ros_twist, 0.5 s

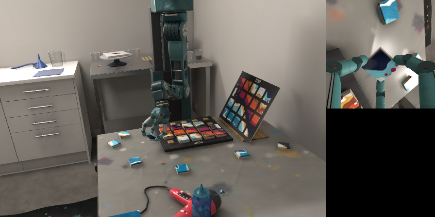R 299 -195 82, 3 -48 -87, -69 -64 33, 58, tips 0 -37 152, 32 18 152, -33 19 152. Base. Camera 1509 -319 705, -92 15 -37, 18 98 -6

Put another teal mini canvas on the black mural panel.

twist: {linear: {x: -0.014, y: 0.181, z: 0.002}, angular: {x: 0.86, y: -0.16, z: -0.83}}
gripper: {position: 0.043}
thumb: {thumb_x: 0.000, thumb_y: 0.000, thumb_z: 0.000}
index: {index_x: 0.000, index_y: 0.000, index_z: 0.000}
middle: {middle_x: 0.000, middle_y: 0.000, middle_z: 0.000}
cmd_vel: {linear: {x: 0.000, y: 0.000}, angular: {z: 0.000}}
